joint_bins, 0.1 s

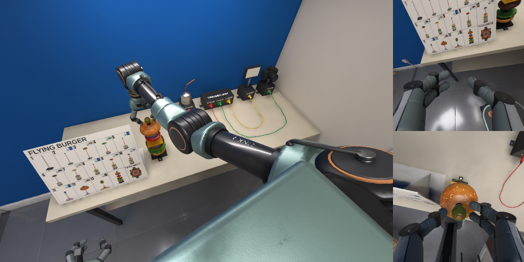R joints 59 -14 38 -8 -99 96, 663 -92 1143, 0 0 -100, 10 -100 0, 41, tips 0 -29 146, 12 29 147, -12 28 147. L joints -51 2 135 0 -37 69, 321 240 1046, 73 -1 -69, -26 -93 -27, 32, tips 0 25 146, 12 -24 147, -12 -24 147. Torso joints 945. Base. Head -30 52. Camera 118 -37 1700, 53 -31 -79, -50 -87 0

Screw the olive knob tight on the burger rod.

129 128 131 128 124 128 82 128 128 128 128 127 128 128 128 128 128 128 128 128 128 128 65 128 128 128 128 128 128 128 128 128 128 128 128 128 128 128
